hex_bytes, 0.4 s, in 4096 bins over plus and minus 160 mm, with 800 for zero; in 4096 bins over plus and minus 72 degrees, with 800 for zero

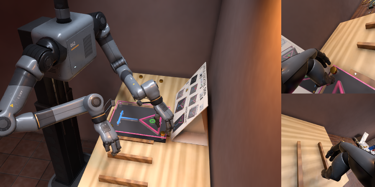R -116 864 775, 1 100 2, 56 1 -83, 38, tips 17 19 123, 26 74 124, 6 74 125, -13 40 66. L 125 924 966, -1 100 0, -77 0 64, 38, tips 16 -20 124, 26 -74 125, 6 -74 125, -13 -40 67. Base. Camera 1006, 1 59 81, 100 -1 0

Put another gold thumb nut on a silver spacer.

8008008008008008009B0800800800800800800800800800800800800451A9978F7F78016A89A3800800800800800800800800800800800800800800800
